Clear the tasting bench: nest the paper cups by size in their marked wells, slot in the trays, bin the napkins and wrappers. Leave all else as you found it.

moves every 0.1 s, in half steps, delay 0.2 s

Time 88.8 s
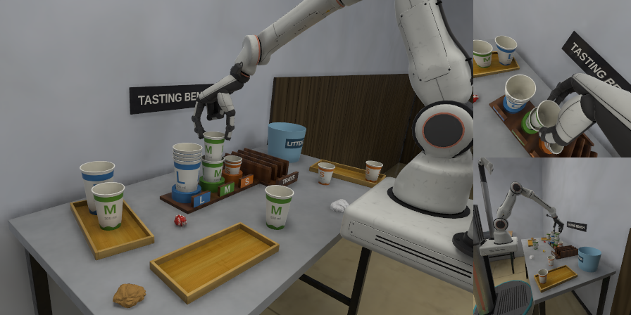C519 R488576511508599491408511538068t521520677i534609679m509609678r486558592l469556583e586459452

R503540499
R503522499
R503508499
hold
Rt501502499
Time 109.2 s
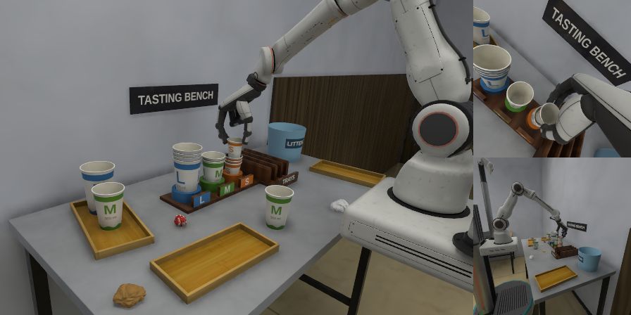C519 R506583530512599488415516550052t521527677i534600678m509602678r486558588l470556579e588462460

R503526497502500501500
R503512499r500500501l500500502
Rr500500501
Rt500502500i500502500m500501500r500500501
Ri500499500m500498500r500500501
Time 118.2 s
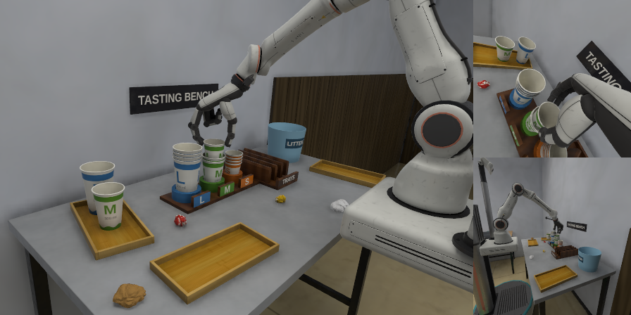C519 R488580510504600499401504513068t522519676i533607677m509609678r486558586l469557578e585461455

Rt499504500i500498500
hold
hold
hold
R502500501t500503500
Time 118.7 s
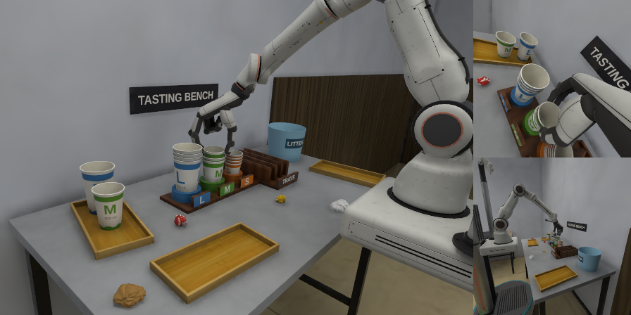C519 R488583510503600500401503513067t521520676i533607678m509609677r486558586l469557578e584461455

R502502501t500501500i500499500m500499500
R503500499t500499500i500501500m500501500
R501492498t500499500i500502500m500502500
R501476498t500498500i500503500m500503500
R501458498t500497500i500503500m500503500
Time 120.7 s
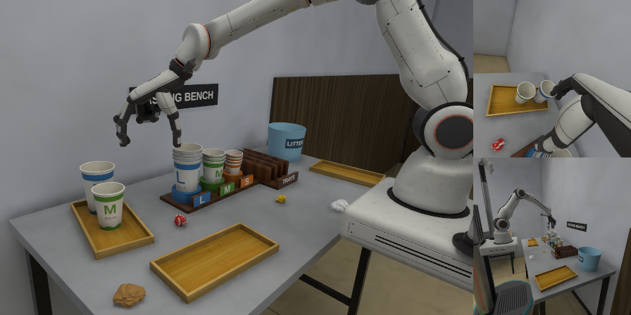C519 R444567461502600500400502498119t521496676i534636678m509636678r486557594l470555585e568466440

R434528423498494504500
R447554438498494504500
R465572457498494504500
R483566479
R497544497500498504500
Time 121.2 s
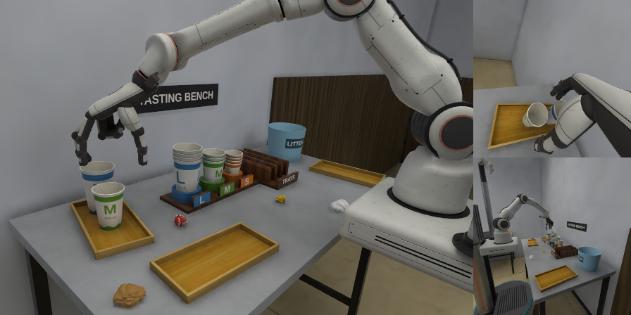C519 R428581442502600500400502492119t521496677i534636678m509636678r486557594l470555585e555477435

R504522502
hold
hold
hold
hold
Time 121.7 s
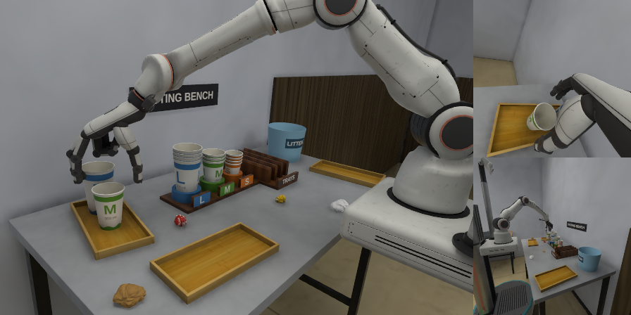C519 R427585442500600500400500491119t521496677i534636678m509636678r486557594l470555585e553479435

hold
R504496502
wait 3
R503516499t500506500i500493500m500494500
R502530496t500512500i500488500m500488500
R503536497t500512500i500487500m500488500
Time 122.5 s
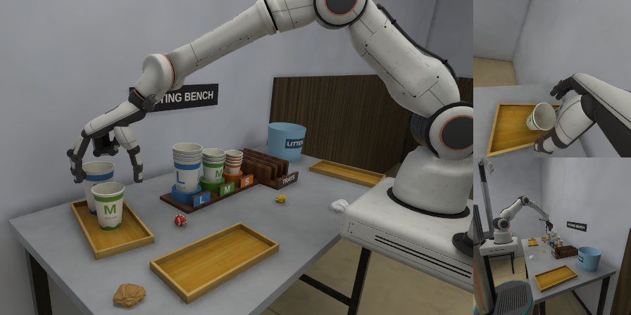C519 R427585442500600500400500492118t521496677i534636678m509636678r486557594l470555585e553479435

R503526499t500512500i500487500m500488500
R504514500t500511500i500487500m500488500
Rt500511500i500489500m500488500
Rt500509500i500495500m500495500
Rt500498500i500500501m500501500
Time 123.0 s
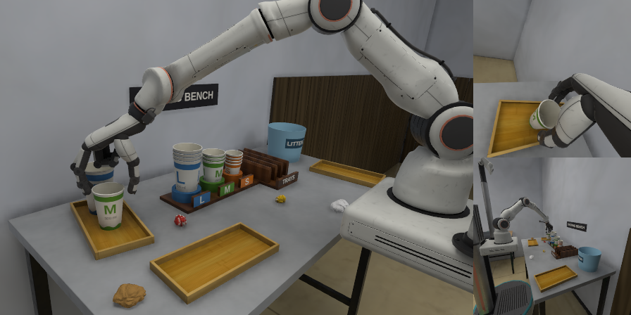C519 R427593442500600500400500491078t521516677i534614678m509616678r486557594l470555585e551481435

Rt500501500i500499500m500499500r500501497l500500498
R502494501r500500496l501500496
R502482501t500503500i500497500m500497500r500500496
R502462501t500504500m500497500r500500496l501501497
R503434499500504500500i500497500r500501497l500501498
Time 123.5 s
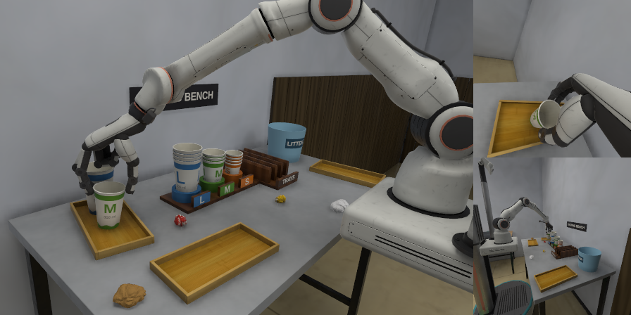C519 R427592442500600500400500491073t521518677i534611678m509613678r486557591l470555582e551481435

R504410500500508500500t500504500r500501497l500501498
R505394503500510500500r500501498
R509394509500510500500
R521400521500510500500
R533404533500510500500
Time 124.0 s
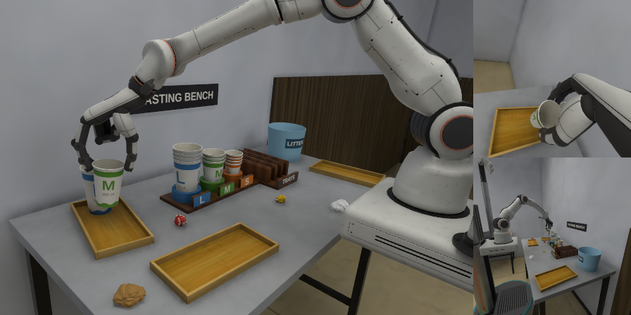C519 R428571442499600500400499498071t521518677i534610678m509612678r486558587l470557578e559473434

R546420548499510497500
R557434562499512497500t500505500i500498500m500497500
R565450570501512498500
R570462572501510498500
R571468575501510498500
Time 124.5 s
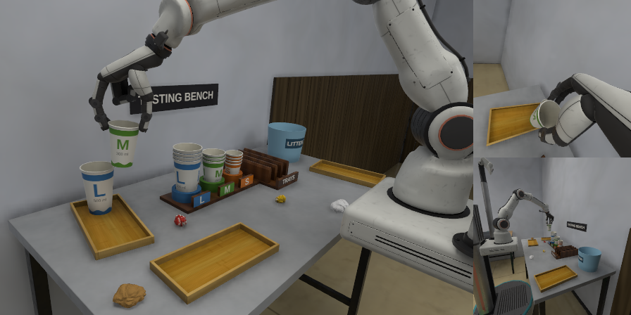C519 R439550454499600500400499508070t521519677i534609678m509611678r486558587l470557578e573462436

R572472578499510497500
R572472578499510497500
R574472578501510498500
R573472576501510498500
R574472574502510496500
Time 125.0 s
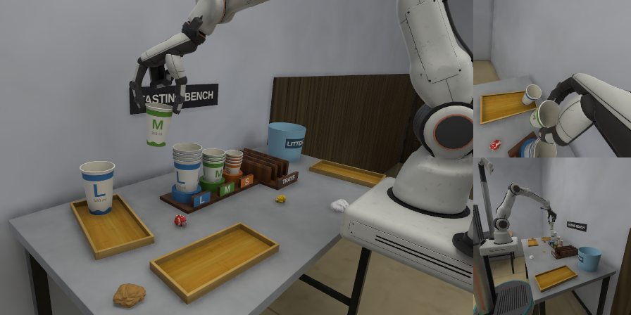C519 R457542474499600499402499517069t521520677i534609678m509611678r486558587l470557578e587456438

R573472576502510496500
R572472578501510498500
R574480578499512497500
R572490578499512497500
R567518569501510498500t501504499i500497499m500497499
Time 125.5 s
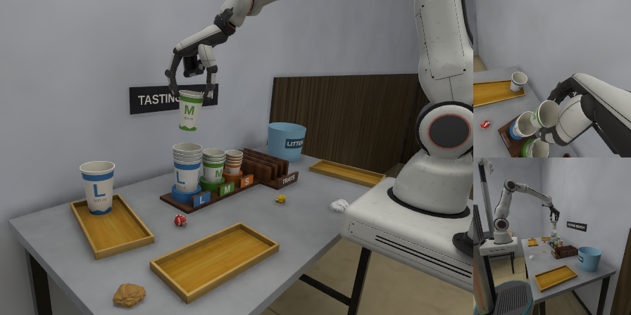C519 R475535495499600500404499527068t521520677i534609678m509610678r486558587l470557578e597452439

R559546558501510498500
R540576538501510498500
R518586519501510498500
R506574505
R504548500503504499500
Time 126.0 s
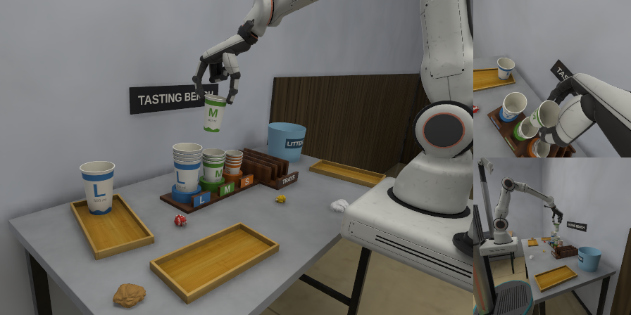C519 R489546510499600499407500536067t522520676i534608678m509609678r486558587l470557578e598452442

R503522497
hold
hold
hold
R500516500501500494500
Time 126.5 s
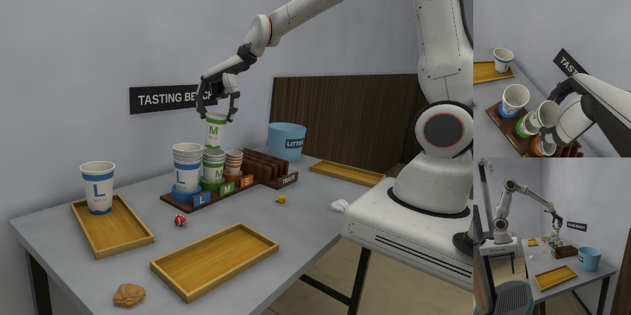C519 R489555510500600500408500539067t522520676i534608678m509609678r486558587l470557578e597453443

R497538501500500487500
R496566500500500487500
R496580500500500491500
R499582497500500496500
R503568499
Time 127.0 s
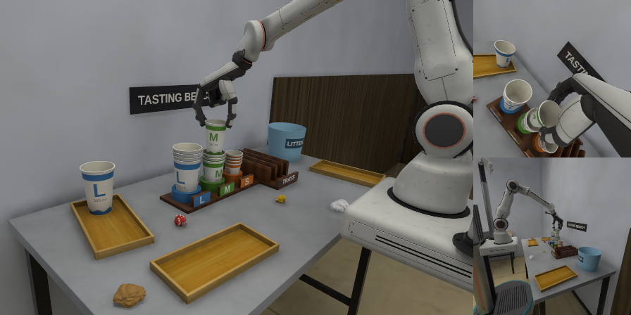C519 R489566511508600499408508539066t522521676i534608678m509609678r486558587l470557578e590456447

R505550498
R503530499
R503514499
hold
hold
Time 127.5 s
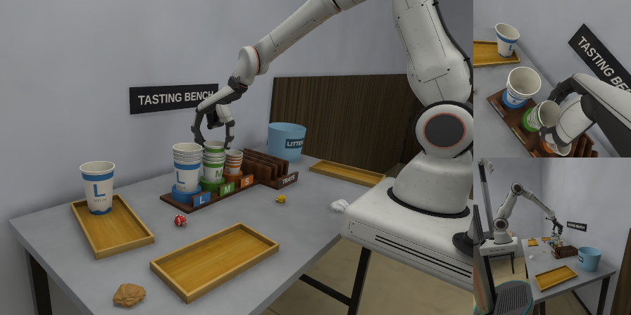C519 R489580510510600499408509539066t522521676i534608678m509609678r486558587l470557578e585459450

hold
R502502501t500502500i500499500m500499500
R502504501t500499500i500500501m500500501
R503500499i500501500m500501500
R503492499t500498500i500502500m500502500
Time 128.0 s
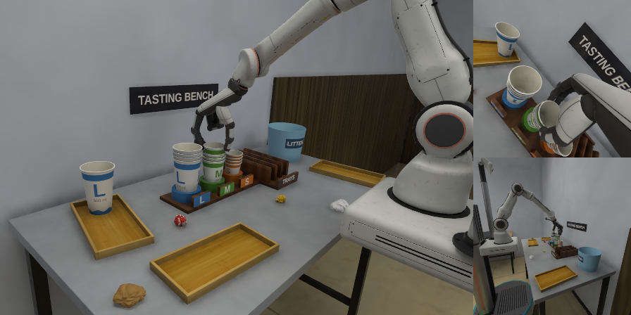C519 R489581511509600500408509539067t522520676i534608678m509609678r486558587l470557578e585459450

R503480499t500498500i500503499m500503499
R497464497t500497500i500503500m500503500
R480446486500496500500t500492500i500510500m500509500r500500503l500499502
R458438472499490502500t500487500i500515500m500514500
R436452457499488502500t500484500i500518500m500517500r500498504l500500502
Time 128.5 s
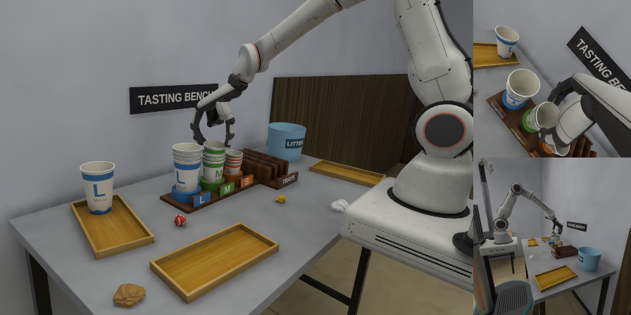C519 R487574509509600500408508538077t522516676i534614678m509615678r486558587l469557579e587458448

R422468449499488502500t500483500i500517500m500517500r500500503l501500502
R418484444499488502500t500485500i500514500m500515500r500500503l501500502
R416488443500488504500t500492500i500509500r500500503l500500503
R418492444499490506500l500500502
R416490443499490506500
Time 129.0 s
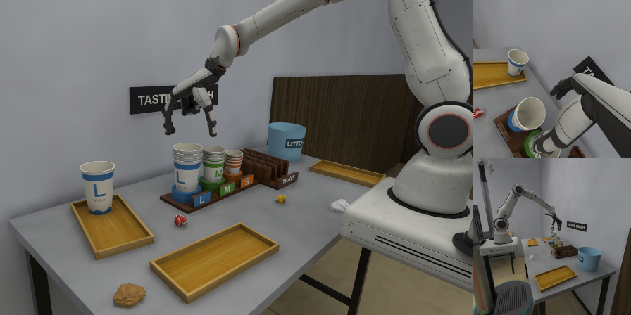C519 R466566496508600501404507527128t521491676i534640678m509640678r486557593l470556583e579461446

R416490443499488506500l501499501
R413492444499488506500
R417492446497488505500
R417492446497488505500
R417492446499490506500
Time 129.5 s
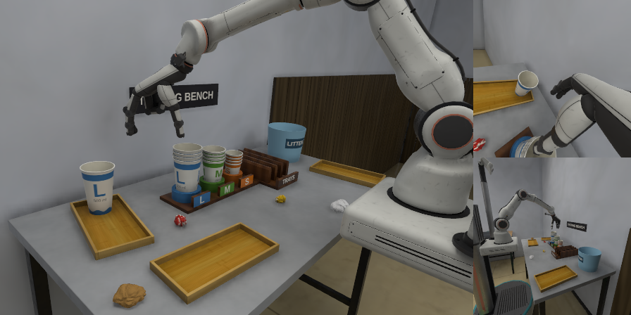C519 R442564480505600501402505517129t521491676i534641678m509641678r486557594l470555585e565469445

R417496446499490506500
R419504447499488506500
R422518449499488506500
R438544458499488506500
R459564474497490505500
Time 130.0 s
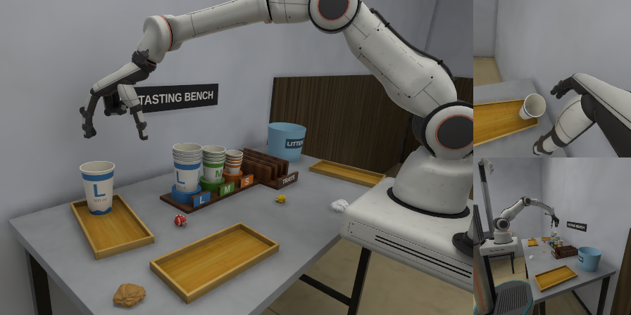C519 R419565466503600501400503506129t521491676i534641678m509641678r486557594l470555585e550484443

R481560489497494505500
R496542498
R504518502
hold
hold
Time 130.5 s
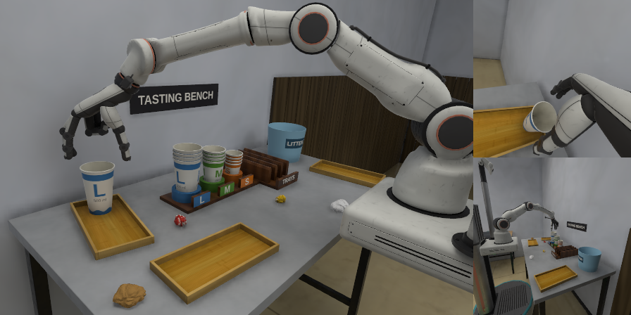C519 R413578462501600500400501501129t521491676i534641678m509641678r486557594l470555585e545492443

hold
R501516498500498500500t500504500i500497500m500497500
R500532496t500509500i500491500m500492500
R502538496t500512500i500488500m500488500
R503526499t500512500i500488500m500488500
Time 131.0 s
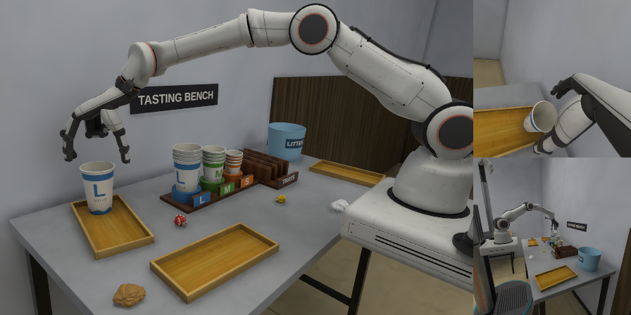C519 R413582461501600500400501500119t522496677i534636678m509638678r486557594l470555585e544494443

R504514502t500512500i500488500m500488500
Rt500512500i500488500m500488500
Rt500501500i500499500m500499500
Rt500503500i500499500m500499500r499501497l500501498
R503496499t500503500i499499500m500499500r500500496l501500496
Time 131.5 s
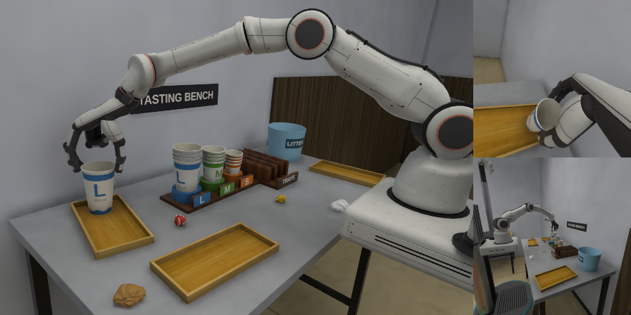C519 R413586461501600500400501500086t522512677i534619678m509620678r486557594l470555585e543495443

R503494499r500500496l501500496
R503480499t500503500i500497500m500497500r500500496l500501497
R502458501499502502500l500501498
R502428501499504502500t500504500r500501497l500501498
R504404500500506500500r500502498
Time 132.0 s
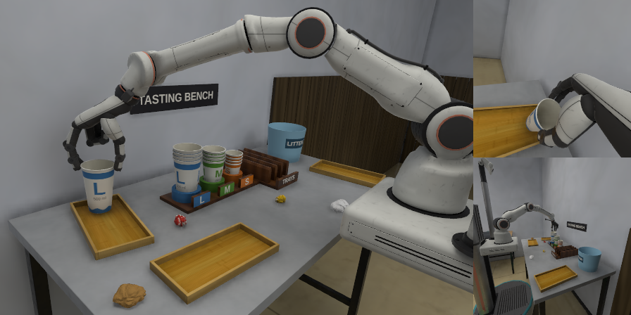C519 R413582461500600500400500500084t522513677i534618678m509620678r486557588l470556579e544494443

R508390502501508498500
R517390506501510498500t500504500i500498500m500498500
R533398515500508500500
R551406524500508500500
R569420532501508498500
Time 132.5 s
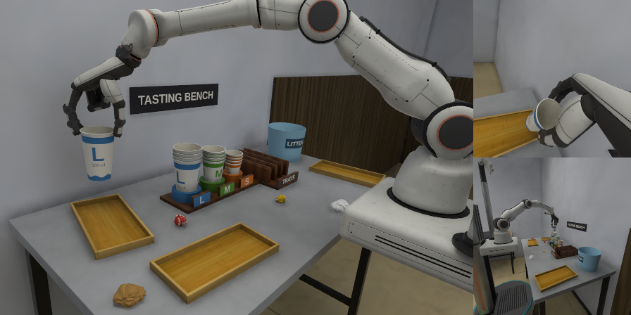C519 R416555463499600500400499508083t522514677i534618678m509619678r486559586l470557578e550483441

R582436536501508498500
R592452540499508497500
R597462543499508497500
R600468546499508497500
R601470544499508497500
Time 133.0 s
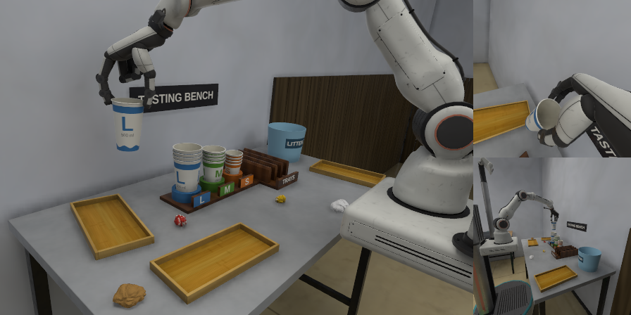C519 R437539473499600500401499516082t522515677i534617678m509619678r486559586l470557578e570465441

R601472544500508496500
R602476545500510496500
R596490545499508497500t500504500i500498500m500497500
R589506541499508497500
R558522527
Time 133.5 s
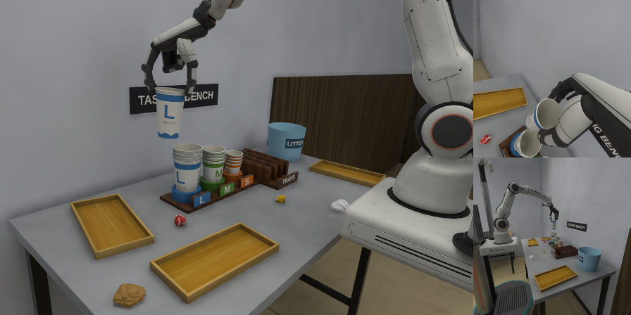C519 R463533485498600500403498524081t522515677i534617678m509619678r486559586l470557578e590454439

R524532509500502496500
R506524501
R503508499
hold
hold
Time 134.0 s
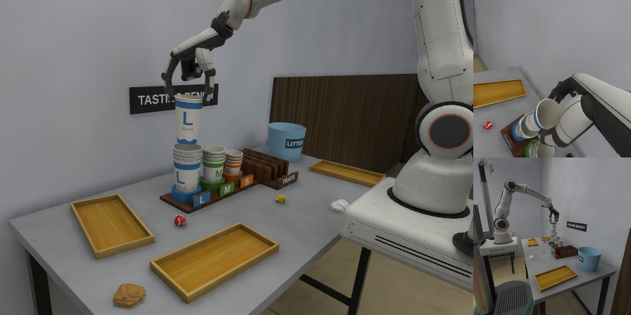C519 R470539488500600500403500526080t522515677i534616678m509618678r486559586l470557578e593453438

R502516501501500498500
R500536500503500495500
R500560500503500495500
R501576503502500496500
R504588502
